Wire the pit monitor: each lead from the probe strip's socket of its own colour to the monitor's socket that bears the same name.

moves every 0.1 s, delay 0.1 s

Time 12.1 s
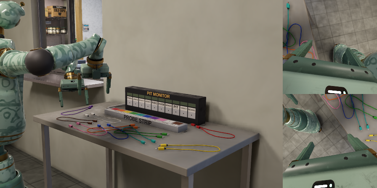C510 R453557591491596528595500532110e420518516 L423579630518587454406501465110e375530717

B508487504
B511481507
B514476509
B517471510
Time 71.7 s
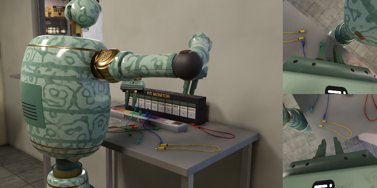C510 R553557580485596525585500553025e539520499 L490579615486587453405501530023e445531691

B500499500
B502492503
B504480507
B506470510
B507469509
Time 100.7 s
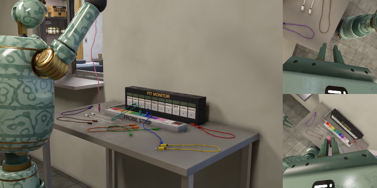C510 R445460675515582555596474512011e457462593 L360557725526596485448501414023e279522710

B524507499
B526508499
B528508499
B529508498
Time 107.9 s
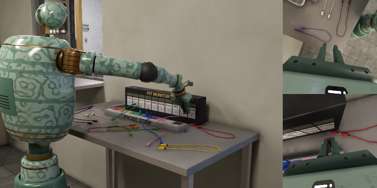C510 R568602683535586536572500430011e509537604 L377557755525596485447500415023e296522741

R502508502
hold
hold
hold
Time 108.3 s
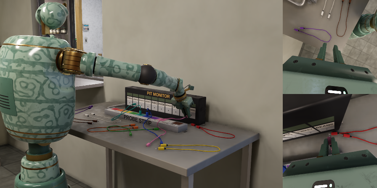C510 R569607684535586536572500430011e509539607 L377557755525596485447500415023e296522741

hold
hold
R499498500
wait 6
R503500503
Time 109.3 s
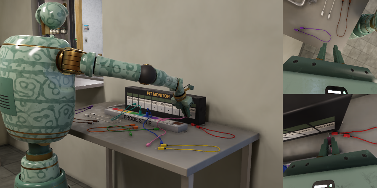C510 R569606684535586536572500430011e509539607 L377557755525596485447500415023e296522741

R505501507
R505501507
R504500504500500500500
R503499503
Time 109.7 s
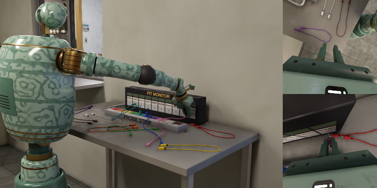C510 R570607686535586536572500430011e508540611 L377557755525596485447500415023e296522741

R504499503
R503500504
R504499503
R503499502
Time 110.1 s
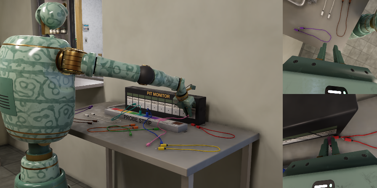C510 R572607687535587536572500430011e507541614 L377557755525596485447500415023e296522741

hold
hold
R505499504501500499500
R507499507
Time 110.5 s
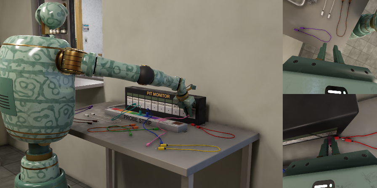C510 R572607688534587536572500431011e506541616 L377557755525596485447500415023e296522741

R508499507
R508499508502501498500
R507499506
hold
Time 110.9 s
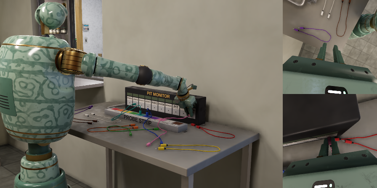C510 R573607689534587536572500431011e505542620 L377557755526596485447501415023e296522741

hold
R505499503
R504499502
R502499501
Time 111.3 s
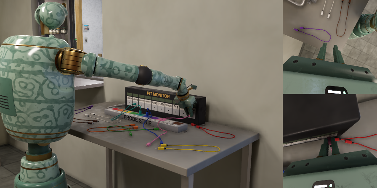C510 R573607689534587536572500431011e506542618 L377557755525596485447501415023e296522741

R501500500501500498512
R501500500501500499500
hold
hold
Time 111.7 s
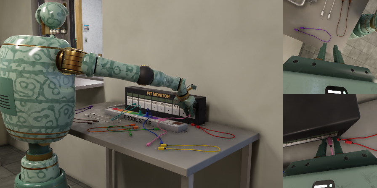C510 R573607689535586537572500430023e506542617 L377557755525596485447500415023e296522741

R499497499
R499492499e503492495
R499485498
R497473496500501500500
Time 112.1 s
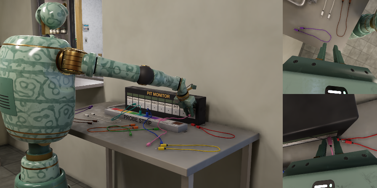C510 R573606689536586537572500431023e507540616 L377557755525596485447500415023e296522741

R494463494500502500500
R490455491500504501500
R484455489500506501500
R470466490499507501500
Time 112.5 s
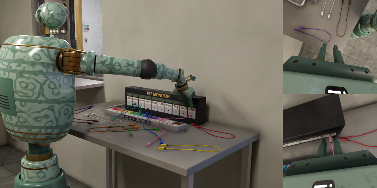C510 R571591686537586536570500428023e510532608 L377557755525596485447500415023e296522741

R456481492499508501500e503481477
R449494496499508501500
R447504498499508501500
R446509499500507501500
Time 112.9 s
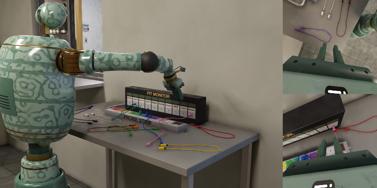C510 R554581684540586531561500421023e511524598 L377557755525596485447500415023e296522741

R446509500500507501500
R446509500499507501500
R446509500499506501500
R446510500500506501500
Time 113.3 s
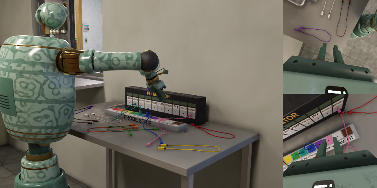C510 R532585684543586527552501415023e511524598 L377557755525596485447500415023e296522741

R447510500500507501500e498497522
R448514500500507500500
R450518500500507500500
R457523500500507500500
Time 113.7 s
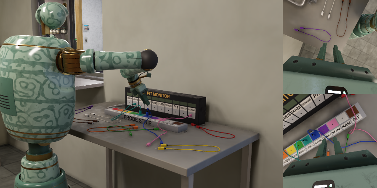C510 R509590684545586523544501410023e510523606 L377557755525596485447500415023e296521741

R466525500500506500500
R477521499500504500500
R486514499500503500500
R494507499
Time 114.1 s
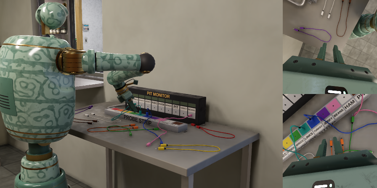C510 R494600684547586519536501407023e508528617 L377557755525596485447500415023e296522741

hold
R500500500
hold
hold
hold
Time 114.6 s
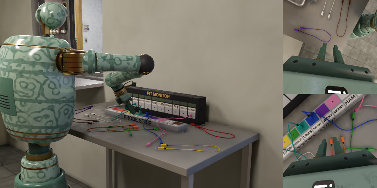C510 R493601684547586518535501406023e507529619 L377557755525596485447500415023e296522741

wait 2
R499507499500501500500
R498515500500503501500
R498524500500506501500
R498529500500507500500
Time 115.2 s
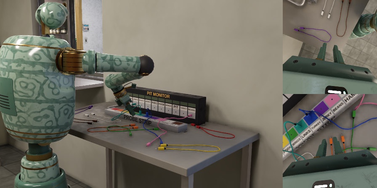C510 R492605684547587517533501406023e507531620 L377557755525596485447500415023e296522741

R497527500500505500500
R498521500500503500500
R499516500
R499512500
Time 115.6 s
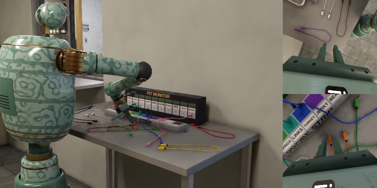C510 R492616684548587513525501403023e504538624 L377557755525596485447500415023e296522741

R499508500
R500504500e499500502
R500503499500500500477
hold
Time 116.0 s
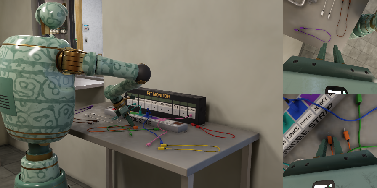C510 R492619684548587513525501403022e504540625 L377557755525596485447501415023e296521741

hold
hold
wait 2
R500496500
R500487500
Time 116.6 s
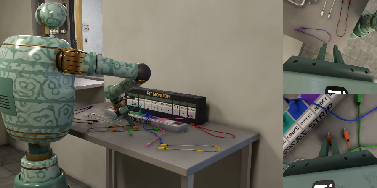C510 R491619684548586513525501403011e504540625 L377557755525596485447500415023e296521741

R500475503498495499500
R497469505497490498500
R496474508496486498500
R495482510494483497500
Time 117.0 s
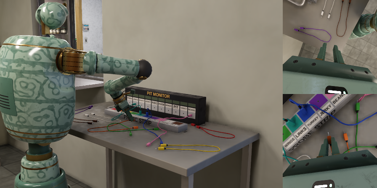C510 R491611686548586515532498405011e505534624 L377557755525596485447500415023e296521741

R495487511494482496500
R495488511494482496500
R495489510494482496500
R495489510495482496500
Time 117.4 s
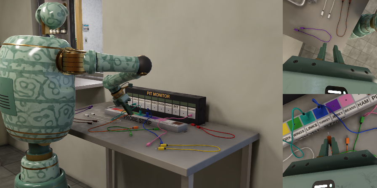C510 R489604690548585520555488417011e504530626 L377557755525596485447500415023e296521741

R495489510495482495500
R494489510494482495500
R494488510494483495500
R495488510495483495500e498490505
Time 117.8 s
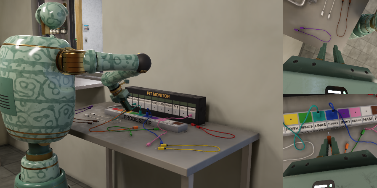C510 R487600695548584525574477436011e504528628 L377557755525596485447500415023e296521741

R495489510495483495500
R495489510494483494500
R495489510494482494500
R495489510495483493500
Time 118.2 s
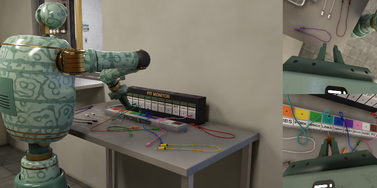C510 R485595699548582531585466459011e503524631 L377557755525596485447500415023e296522741

R494490511495483493500
R494491512495483493500
R494492512495483493500
R494493512494483492500
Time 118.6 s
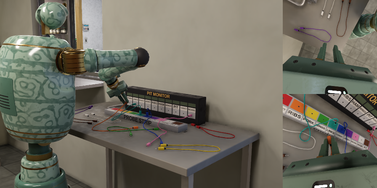C510 R482590704547580536588455485011e501522633 L377557755525596485447500415023e296522741

R493495513494483492500
R492496514495484492500
R493496514495484492500
R493495514495483491500
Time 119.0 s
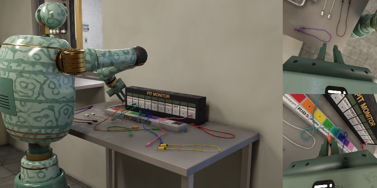C510 R479588710547578541583445511011e499520637 L377557755525596485447500415023e296522741

R493495513495483491500
R493495513495484491500
R493496513495485491500
R492496514495484491500
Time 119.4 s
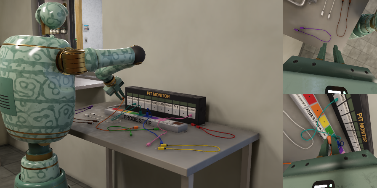C510 R476586716547575546569436535011e497519640 L377557755525596485447500415023e296522741

R493495514495484490500e492494510
R493495513495484490500
R492495513495485490500
R492495513495485489500
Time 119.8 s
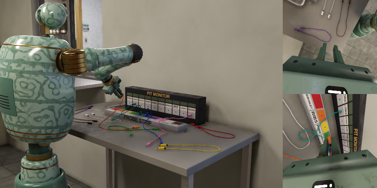C510 R473585722546573551548431554011e494517644 L377557755525596485447500415023e296522741

R493495513495485489500
R493495513495485489500
R493495514495485489500
R492495514495485489500
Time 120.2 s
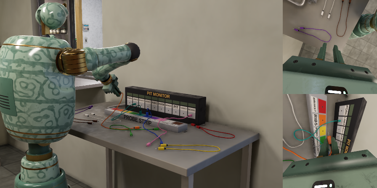C510 R470583728546569556523430568011e490516648 L377557755525596485447500415023e296522741

R493495513495486488500
R493496513495486488500
R494497513495486488500
R495498512495486488500
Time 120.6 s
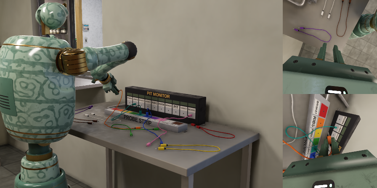C510 R467581734545566560496434575011e487514652 L377557755525596485447500415023e296522741

R497501510495486487500
R499504509495487487500
R502507507495487487500e494500505
R504510507496487487500e495500504
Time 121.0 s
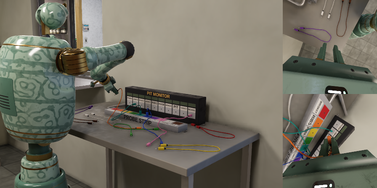C510 R466582739545562564465445576011e483514655 L377557755525596485447500415023e296522741

R506511506496487487500e497503503
R505512505495487487500
R505512505495487486500
R505511506495488486500
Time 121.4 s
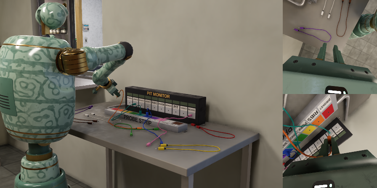C510 R468587741544558568444458571011e482515656 L377557755525596485447500415023e296522741

R505511506495488486500e500512501
R505512506495488486500e505521498
R505512505496488486500e505523498
R505513505496489486500e504520497
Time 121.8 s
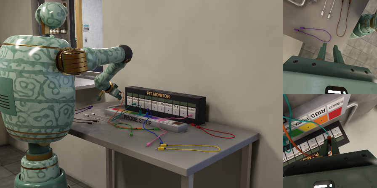C510 R470592744543555572425477562011e482520657 L377557755525596485447500415023e296521741

R504514505496490487500e501520499
R503516504497492489500e499518500
R502517502499495493500e499519499
R500516501499497497500e501521497
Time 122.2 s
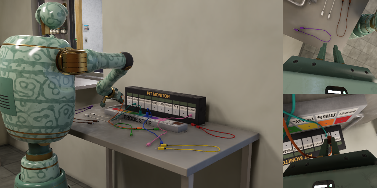C510 R472598747543551575414496551011e482528656 L377557755525596485447500415023e296522741

R500509500e502514497
hold
hold
hold
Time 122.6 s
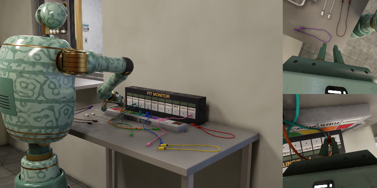C510 R472603747542550576413499549011e483534655 L377557755525596485447500415023e296522741

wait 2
R499502500501500499500
R499504501
R499505500
R499504500
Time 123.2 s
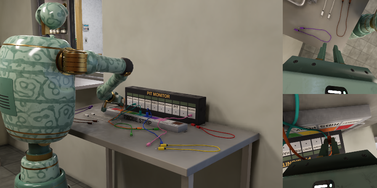C510 R472604747543549576413500549011e482536656 L377557755525596485447500415023e296522741

R499504499
R500505499
R500505500
R500505500
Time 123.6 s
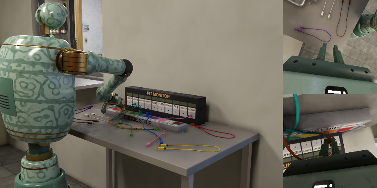C510 R472606747543549576413500549011e481537656 L377557755525596485447500415023e296522741

hold
hold
hold
hold
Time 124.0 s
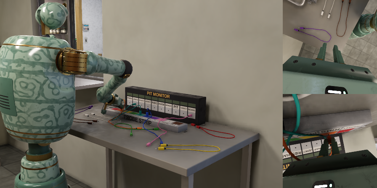C510 R472606747543549576413500549011e481538656 L377557755525596485447500415023e296522741

R500505500
R500508500499500501500
R500510500
R499512500498500501500
R499513500
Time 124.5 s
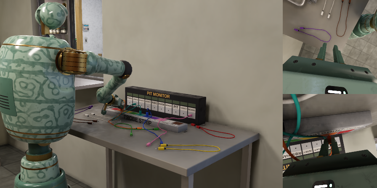C510 R472607747543548576413500549011e481539656 L377557755525596485447501415023e296522741

R499512500497500502500e499508499
hold
hold
hold
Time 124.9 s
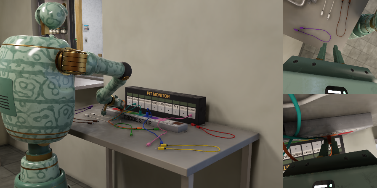C510 R472608747543549576413500549011e481541656 L377557755525596485447501415023e296522741

R500508499
R500505499
R500502499
R500500499498500501512
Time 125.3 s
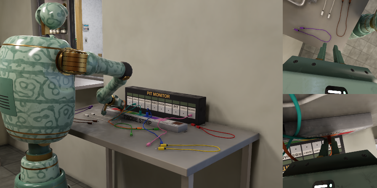C510 R472608747543549576413500549011e481540655 L377557755525596485447500415023e296522741

hold
hold
hold
R499498499
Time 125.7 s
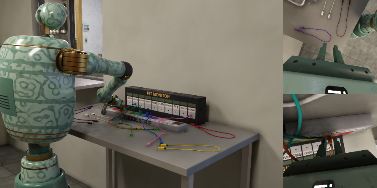C510 R472608747542551575413500549023e481540655 L377557755525596485447500415023e296522741

R497495495
R494491489500501501500
R490484482501503504500
R488479478502505508500
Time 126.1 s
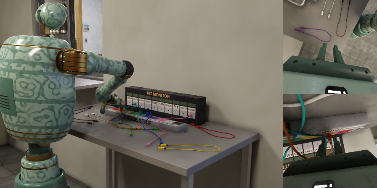C510 R470606744542551575413499550023e483538655 L377557755525596485447500415023e296522741

R490480480503508511500
R493483485504511513500
R494486489505512514500
R495487491505512514500
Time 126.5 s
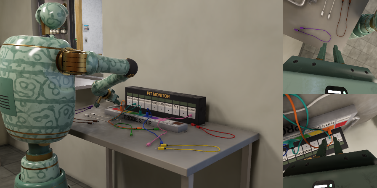C510 R466597736543555572424479562023e489536649 L377557755525596485447500415023e296522741

R496487491504513514500
R495488491504513514500
R495488491505513513500e502500497
R496488491505513513500
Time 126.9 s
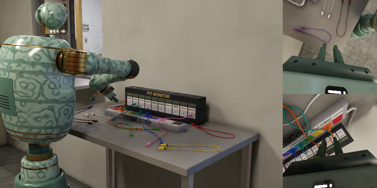C510 R464592732544560567443461572023e490537647 L377557755525596485447500415023e296522741

R497488491505513513500
R498490491504513513500
R500492490504513512500
R502494488505513512500
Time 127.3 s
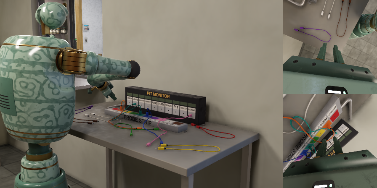C510 R463588729545563563464448577023e491538646 L377557755525596485447500415023e296521741

R504497487505514512500
R507499486505514512500
R508501486505514511500
R510501485505515511500
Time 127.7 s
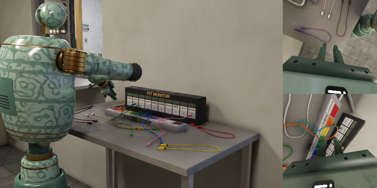C510 R465587723545567559490438578023e493540643 L377557755525596485447500415023e296521741

R509501485504515511500
R509501485504514511500
R509501486505514511500
R510501486505515510500
